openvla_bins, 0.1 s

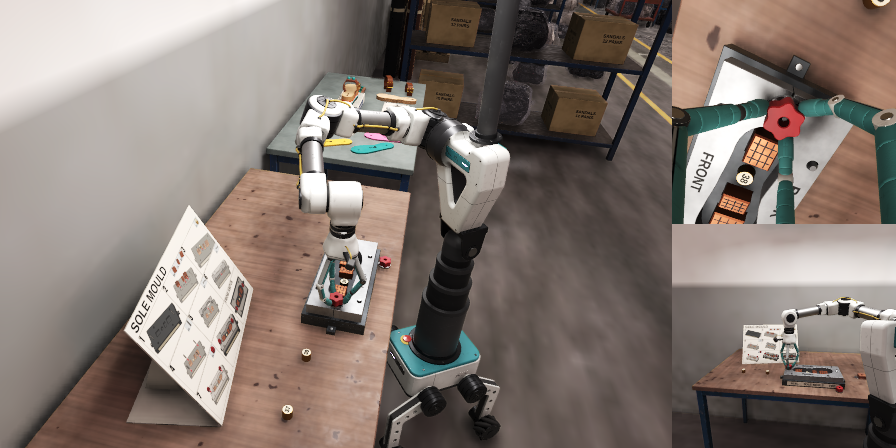R 1 188 1211, -7 83 55, -96 -20 19, 30, tips 0 -21 199, 18 12 199, -18 12 199. Base. Camera 900, 7 -84 -55

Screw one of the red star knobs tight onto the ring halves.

128 128 128 126 164 151 22 128 128 128 127 128 128 128 128 128 128 128 128
